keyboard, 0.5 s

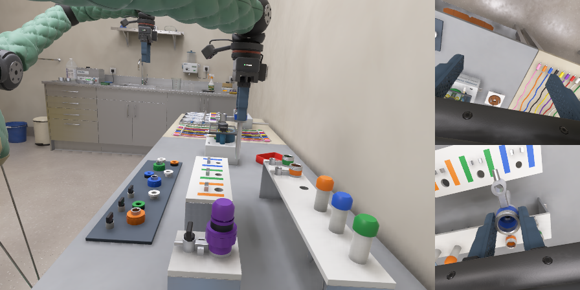R 60 87 606, 0 100 0, 0 0 100, 29. L -303 -34 1169, 0 100 0, -13 0 99, 110. Base. Camera 335, 2 26 96, 100 -7 0

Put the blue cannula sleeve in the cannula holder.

R> a40 f10 w26 x29
